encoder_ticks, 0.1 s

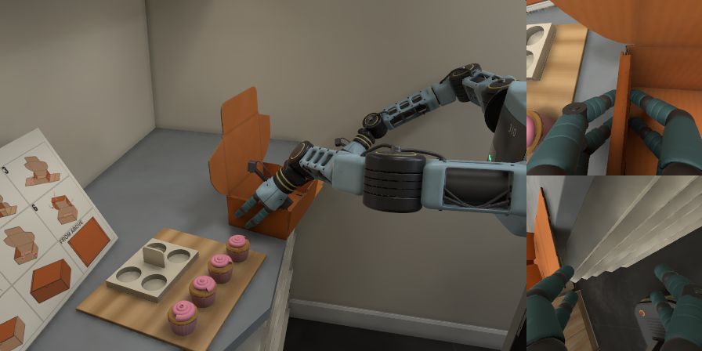R joints 67 88 -101 91 -29 37 -99, 459 -398 827, 47 56 -68, -34 -59 -73, 92, tips 18 -54 131, 19 54 131, -19 54 131, -19 -54 131. L joints 89 10 -108 72 -128 63 -18, 648 34 896, 64 8 -76, -5 -99 -15, 6, tips 19 24 131, 19 1 130, -19 1 129, -19 27 130. Torso joints 681. Base. Camera 408 899 1463, 20 -87 -45, -97 -24 3
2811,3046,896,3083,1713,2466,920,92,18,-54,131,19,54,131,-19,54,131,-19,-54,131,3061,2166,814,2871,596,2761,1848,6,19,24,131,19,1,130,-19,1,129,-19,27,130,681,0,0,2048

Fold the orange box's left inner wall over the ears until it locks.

2811,3041,895,3078,1713,2466,921,92,18,-54,131,19,54,131,-19,54,131,-19,-54,131,3054,2162,784,2872,564,2736,1885,0,19,23,131,19,6,128,-19,2,128,-19,27,130,681,0,0,2048
